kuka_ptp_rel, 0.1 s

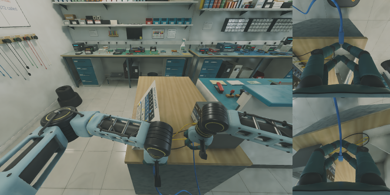R joints 86 65 -86 134 79 -90 -6, 387 -209 1020, 17 -4 -99, 26 97 0, 0, tips 19 -5 129, 19 3 130, -19 10 130, -19 -13 131. L joints 82 13 -87 120 74 -98 15, 322 -29 1011, 17 0 -99, 0 100 0, 1, tips 18 8 131, 19 -9 130, -19 -6 130, -19 4 130. Torso joints 753. Base. Camera 140 0 1468, 80 2 -60, 2 -100 0

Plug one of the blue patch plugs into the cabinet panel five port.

R: PTP_REL {A1 0.01, A2 -0.07, A3 -0.01, A4 -0.03, A5 0.00, A6 -0.02, A7 0.03}
L: PTP_REL {A1 -0.01, A2 0.06, A3 0.01, A4 0.03, A5 0.00, A6 0.02, A7 -0.03}
L: GRIP(0.0)
SET_base({forward 1.3, left -3.7, turn_left 0.21})
